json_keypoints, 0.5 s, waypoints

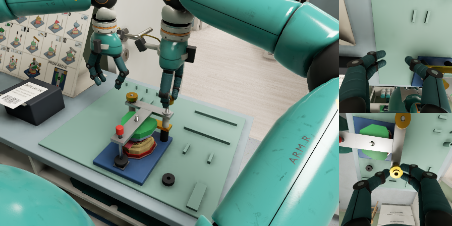R 468 -47 159, 3 2 -100, 98 18 3, 21, tips 0 -20 145, 12 18 146, -12 18 147. L 522 163 111, 0 0 -100, 0 -100 0, 41, tips 0 30 146, 12 -29 146, -12 -29 147. Base. Camera 24 -224 467, 75 29 -60, 41 -91 8
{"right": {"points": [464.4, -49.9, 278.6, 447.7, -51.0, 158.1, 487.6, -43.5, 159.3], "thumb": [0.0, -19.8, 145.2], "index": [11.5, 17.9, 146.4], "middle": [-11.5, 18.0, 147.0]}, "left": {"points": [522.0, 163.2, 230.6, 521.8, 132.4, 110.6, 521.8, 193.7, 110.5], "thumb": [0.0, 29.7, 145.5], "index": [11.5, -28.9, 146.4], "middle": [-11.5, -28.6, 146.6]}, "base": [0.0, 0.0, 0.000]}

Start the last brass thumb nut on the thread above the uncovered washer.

{"right": {"points": [468.6, -91.3, 309.9, 458.9, -62.5, 193.1, 484.7, -58.0, 195.0], "thumb": [0.0, -7.4, 140.8], "index": [11.5, 8.7, 143.4], "middle": [-11.5, 7.8, 143.7]}, "left": {"points": [521.8, 163.1, 230.8, 521.6, 131.9, 110.9, 521.6, 194.0, 110.7], "thumb": [0.0, 30.5, 145.4], "index": [11.5, -28.5, 147.1], "middle": [-11.5, -28.7, 146.6]}, "base": [-0.2, 0.0, 0.000]}
